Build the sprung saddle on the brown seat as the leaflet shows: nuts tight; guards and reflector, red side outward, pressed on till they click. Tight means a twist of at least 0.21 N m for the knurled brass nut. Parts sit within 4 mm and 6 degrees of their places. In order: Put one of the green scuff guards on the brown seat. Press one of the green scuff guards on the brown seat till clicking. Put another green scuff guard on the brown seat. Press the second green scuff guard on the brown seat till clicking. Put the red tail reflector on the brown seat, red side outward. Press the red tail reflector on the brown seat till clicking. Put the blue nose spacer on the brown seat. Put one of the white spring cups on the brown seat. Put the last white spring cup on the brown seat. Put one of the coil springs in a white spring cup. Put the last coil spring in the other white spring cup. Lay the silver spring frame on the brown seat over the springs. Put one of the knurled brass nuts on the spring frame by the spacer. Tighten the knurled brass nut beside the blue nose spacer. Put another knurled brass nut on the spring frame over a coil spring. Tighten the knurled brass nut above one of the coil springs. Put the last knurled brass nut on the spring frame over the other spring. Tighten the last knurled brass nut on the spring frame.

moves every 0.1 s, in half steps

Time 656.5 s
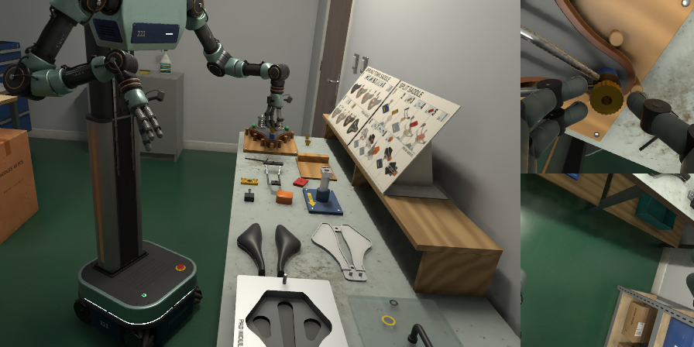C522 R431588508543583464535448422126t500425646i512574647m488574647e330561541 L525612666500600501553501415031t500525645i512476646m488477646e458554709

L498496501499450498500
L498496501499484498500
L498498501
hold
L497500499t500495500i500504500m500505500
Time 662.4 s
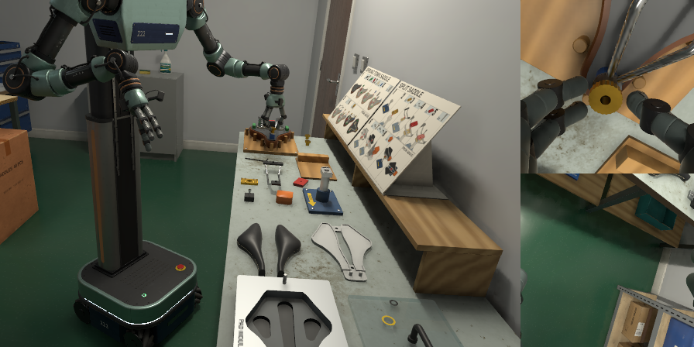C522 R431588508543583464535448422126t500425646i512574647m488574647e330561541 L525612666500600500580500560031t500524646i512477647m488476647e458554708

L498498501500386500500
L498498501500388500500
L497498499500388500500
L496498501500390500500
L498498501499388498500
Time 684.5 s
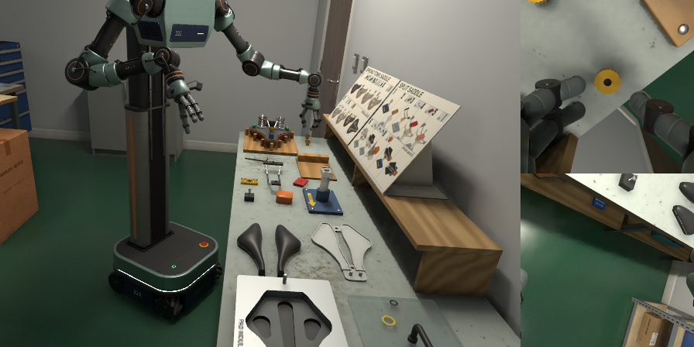C522 R451588561543583464535448422126t500425646i512574647m488574647e350561595 L574623725500600500428500570035t500527646i512475647m488475647e496555741

hold
L498512501
L497528502
L497536502
L497536502
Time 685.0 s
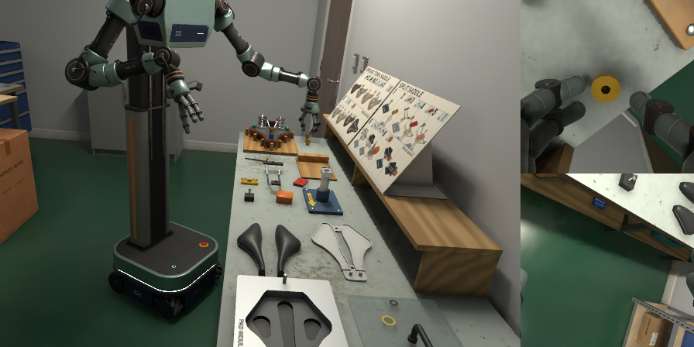C522 R451588561543583464535448422126t500425646i512574647m488574647e350561595 L573630725500600500428500570035t500527646i512475647m488475647e496555739

L497532499
L497526499
L498514501
hold
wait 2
Lt500495500i500506500m500506500
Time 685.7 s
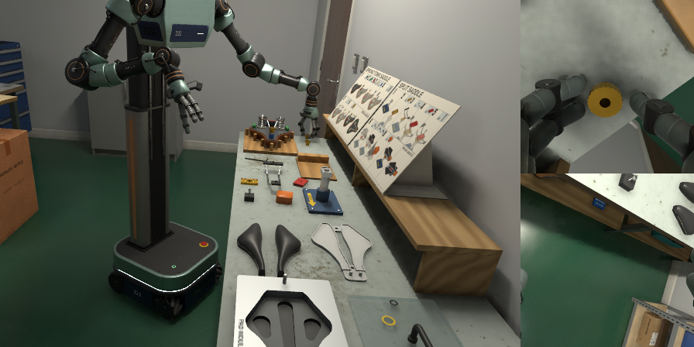C522 R451588561543583464535448422126t500425646i512574647m488574647e350561595 L573635725500600500428500570035t500527646i512475647m488475647e497556737

hold
Lt500495500i500506500m500506500
Lt500495500i500506500m500506500
Lt500495500i500506500m500506500
Lt500499500i500502500m500503500
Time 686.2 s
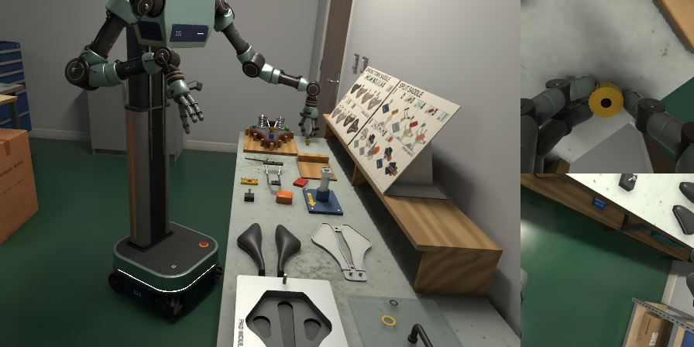C522 R451588561543583464535448422126t500425646i512574647m488574647e350561595 L573635725500600500428500570022t500521646i512482647m488482647e497556737

Lt500495498i500504498m500504498
Lt500490496i500508497m500507497
Lt500486494i500510496m500510496
Li500510496
Lt500487495i500511496m500510496
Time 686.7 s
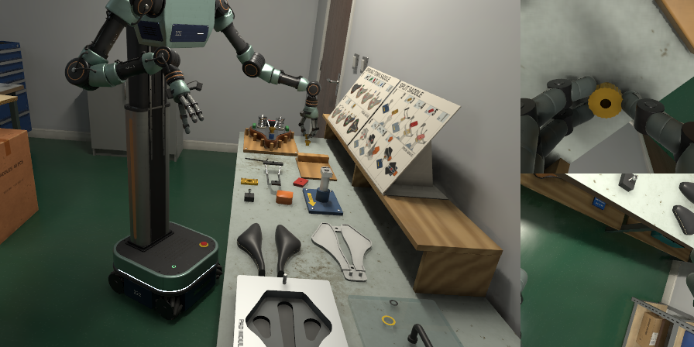C522 R451588561543583464535448422126t500425646i512574647m488574647e350561595 L573635725500600500428500570019t500519645i512483647m488483647e497556737

hold
hold
L499482498
L497464499501498497500
L492446498499486496500
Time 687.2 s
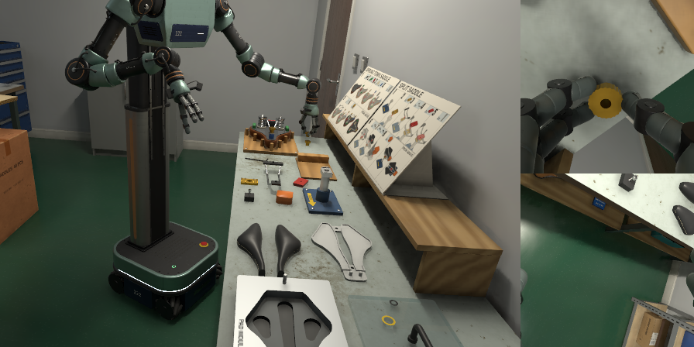C522 R451588561543583464535448422126t500425646i512574647m488574647e350561595 L573630725501600500427501568019t500519645i512483647m488483646e496556739

L483436497498470494500
L474444491498452489500
L467458486495438486500
L463466484493432486500
L464466486492430484500
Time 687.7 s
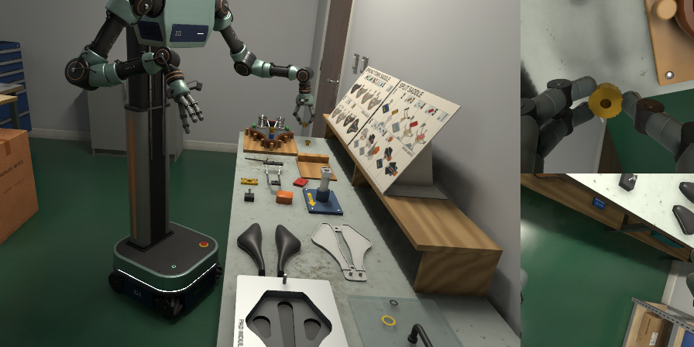C522 R451588561543583464535448422126t500425646i512574647m488574647e350561595 L566618722513599500404512525019t500519645i512483647m488483646e486557751

L464466486490428485500
L463468484485428486500
L464468483485428489500
L465468485484428491500
L464470486482426495500
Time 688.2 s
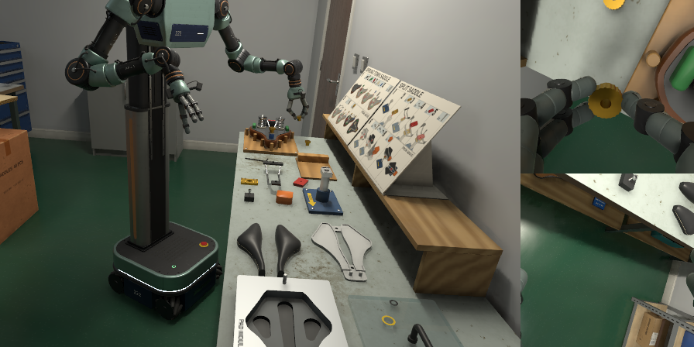C522 R451588561543583464535448422126t500425646i512574647m488574647e350561595 L557609718524597500412522458019t500519645i512483647m488483646e478554762

L463472484481426496500
L464472483483428500500
L464472483482428502500
L465476485483428507500
L465476485483426511500
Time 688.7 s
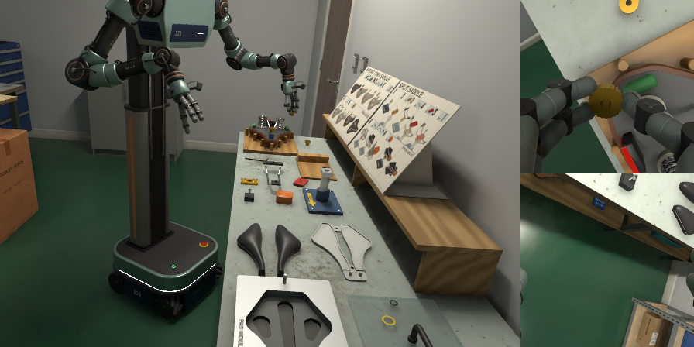C522 R451588561543583464535448422126t500425646i512574647m488574647e350561595 L548603713521598500457510410019t500519645i512483647m488483646e476552765

L467478484485428513500
L465478485487428513500
L467480486491430516500
L467480486492430517500
L468480485494430516500
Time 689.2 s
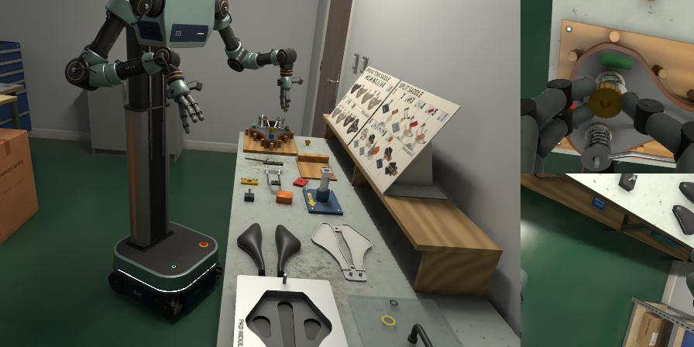C522 R451588561543583464535448422126t500425646i512574647m488574647e350561595 L539598709508600501521499402019t500519645i512483647m488483646e477554763

L469484487496434515500
L479504490498452511500
L487522495499474506500
L492520498499488503500
hold
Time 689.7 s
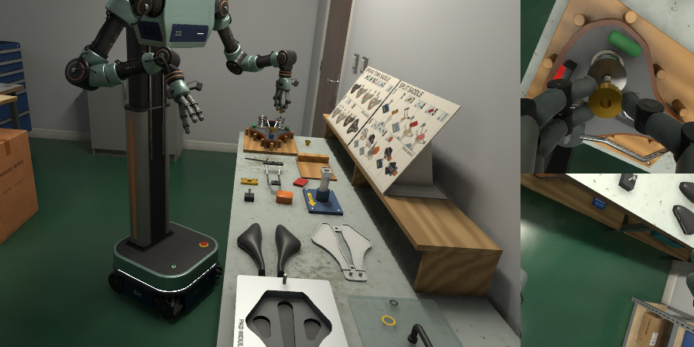C522 R451588561543583464535448422126t500425646i512574647m488574647e350561595 L535600707500600500550500413019t500519645i512483647m488483646e477557759

L498500501
hold
hold
L501504502
L503512501
L501516502498500501500
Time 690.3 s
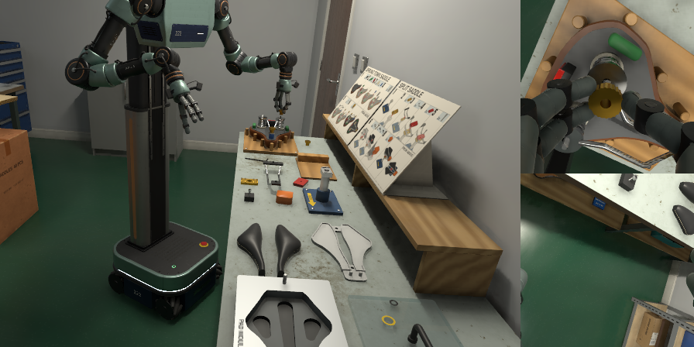C522 R451588561543583464535448422126t500425646i512574647m488574647e350561595 L536602707500600500550500413019t500519645i512483647m488483646e476558758

L500516500
L498514501
L497512499
L497506499
hold
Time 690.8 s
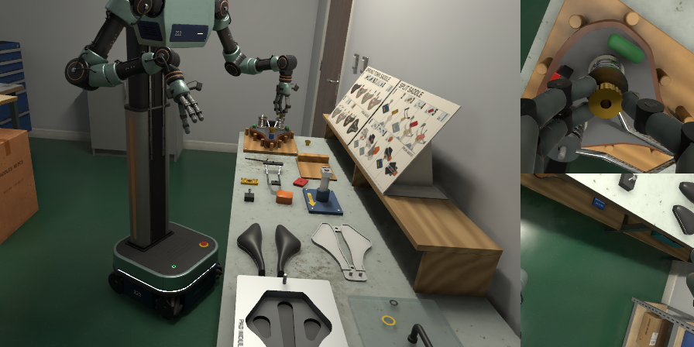C522 R451588561543583464535448422126t500425646i512574647m488574647e350561595 L536605707500600500550500413019t500519645i512483647m488483646e475559757

L498500501
hold
L498500501500508500500
L498500501500546500500
L498500501500588500500
L498500501499612498500
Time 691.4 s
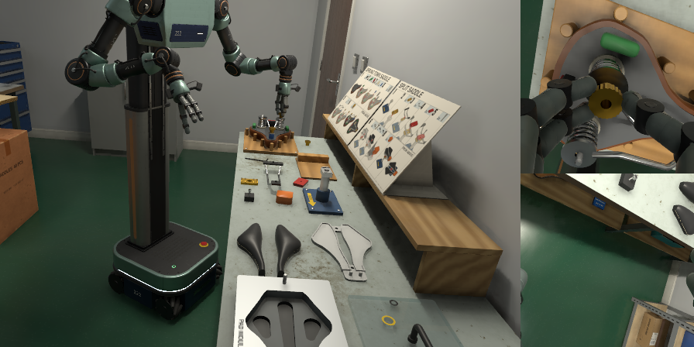C522 R451588561543583464535448422126t500425646i512574647m488574647e350561595 L536605707500600500519500402019t500519645i512484647m488483646e475559757

L498500501499614498500
L498500501502614499500
L500500500502616499500
L501500502500618500500
L501500502500614500500
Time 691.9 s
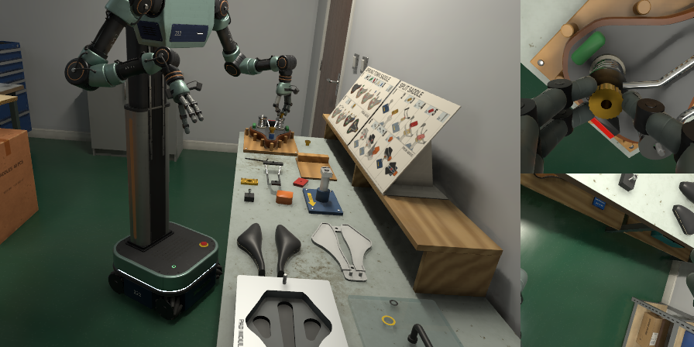C522 R451588561543583464535448422126t500425646i512574647m488574647e350561595 L536605707500600500424500435019t500519645i512484646m488483646e475559757

L501500502500616500500
L501500502500616500500
L501500502500616500500
L501500502500616500500
L501500502500614500500
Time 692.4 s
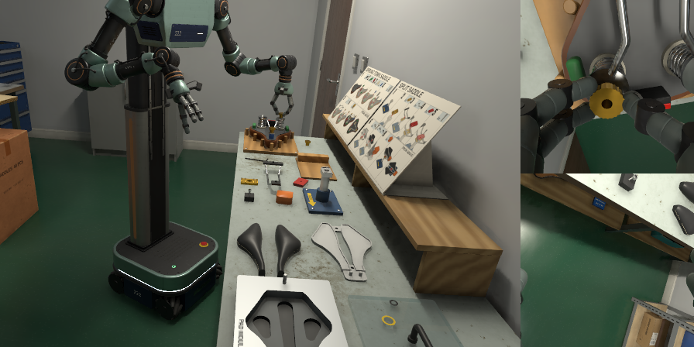C522 R451588561543583464535448422126t500425646i512574647m488574647e350561595 L536605707500600500406500534019t500520645i512484646m488484646e475559757

L500500500500614500500
L500500500499614498500
L502500499499616498500
L502500499500616500500
L502500499500616500500
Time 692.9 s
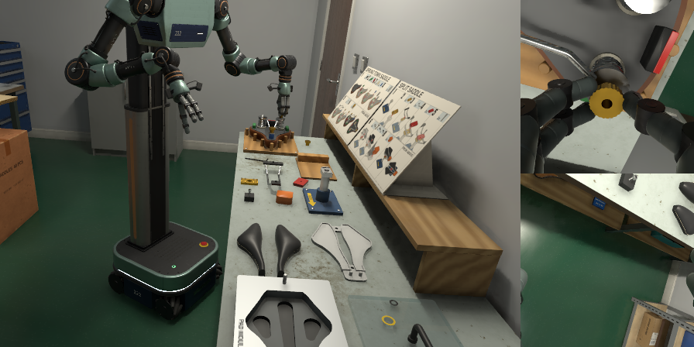C522 R451588561543583464535448422126t500425646i512574647m488574647e350561595 L536605708500600500483500599019t500520645i512484646m488484646e475559757

L502500499500614500500
L502500499500616500500
L502500499499616498500
L500500500499616498500
L500500500500616500500
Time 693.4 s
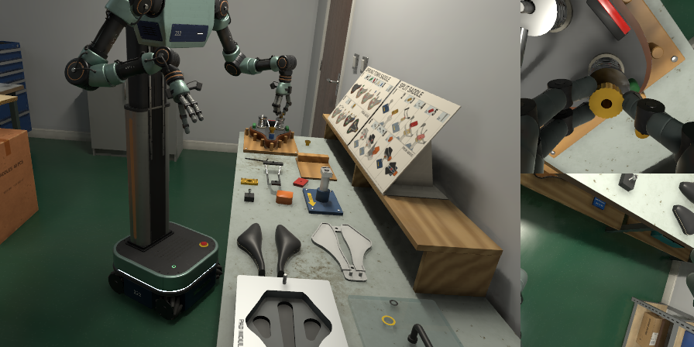C522 R451588561543583464535448422126t500425646i512574647m488574647e350561595 L536605708500600500577500564019t500520645i512484646m488484646e475559757

L501500497502616499500
L499500498499614498500
L499500498499618498500
L500500500500616500500m500508498
L499500498500580500500
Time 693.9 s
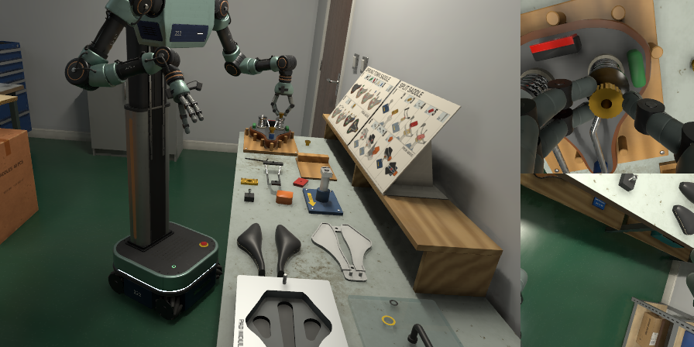C522 R451588561543583464535448422126t500425646i512574647m488574647e350561595 L536606708500600500593500464019t500519645i512484646m488483646e475559757

L499500498500536500500
hold
hold
L499500498500500500500t500492497i500507497m500506498
Lt500498500i500502500m500502500
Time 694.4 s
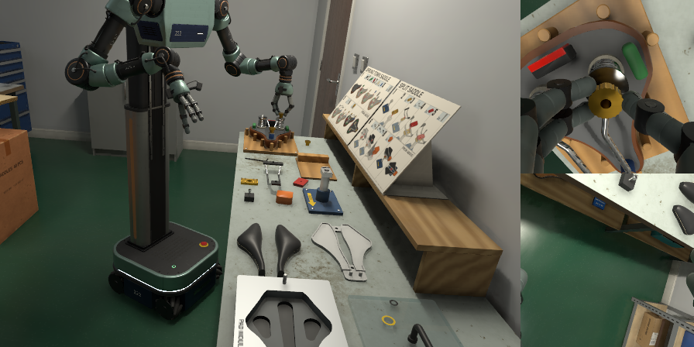C522 R451588561543583464535448422126t500425646i512574647m488574647e350561595 L536606707500600500586500449019t500519645i512483646m488483646e475559757

Lt500501500i500499500m500499500
L498500501t500503500i500498500m500498500
Lt500504500i500497500m500497500
Li500497500m500496500
Lt500501500
Li500497500m500497500
L497496499t500501500
